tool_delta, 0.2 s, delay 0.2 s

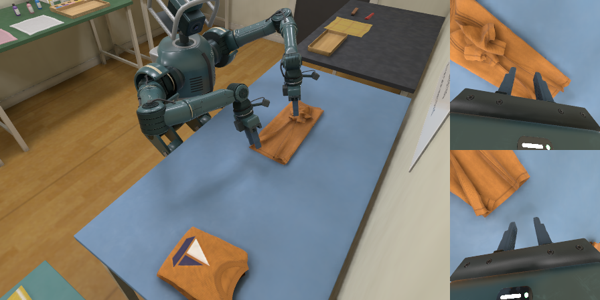R 111 738 785, 33 91 -23, 41 -37 -84, 36. L 294 723 969, 21 97 -15, -18 -11 -98, 37. Base. Camera 1643, 0 70 71, 100 0 0

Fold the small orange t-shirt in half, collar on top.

R501500500 L500499500 B500489500
